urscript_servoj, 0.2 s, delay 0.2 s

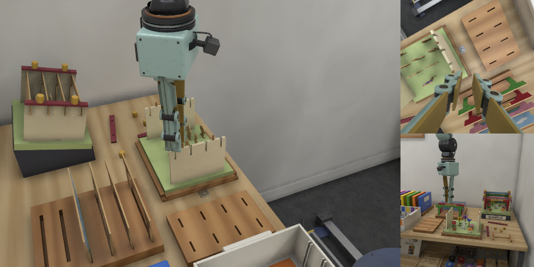R joints 24 45 106 0 30 12, 723 -308 183, -1 0 -100, 58 82 0, 23. Torso joints 237. Base. Camera 921 273 639, -32 -74 -59, -92 40 1
servoj([0.4169, 0.7896, 1.8446, -0.0051, 0.5156, 0.2039])
rq_move(222)
set_torso([0.237])
set_base([0.000, 0.000, 0.0000])

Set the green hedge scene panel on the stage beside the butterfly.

servoj([0.3838, 0.8169, 1.7878, -0.0051, 0.5352, 0.5276])
set_base([0.000, 0.000, -0.0001])
